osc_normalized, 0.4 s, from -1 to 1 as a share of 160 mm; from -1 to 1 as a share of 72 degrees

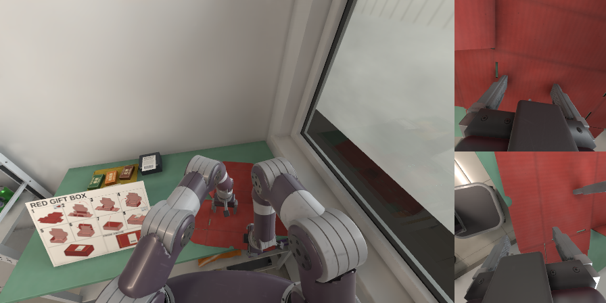R 320 -96 43, 29 10 -95, 96 -6 29, 90. L 479 16 15, 0 1 -100, -8 -100 0, 92. Base. Camera 22 1 871, 72 0 -69, 1 -100 0

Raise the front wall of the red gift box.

[-0.014, 0.017, -0.120, 0.025, -0.078, 0.006, -0.90, 0.001, 0.001, -0.027, 0.003, 0.001, -0.001, -0.96, 0.000, 0.000, 0.000]
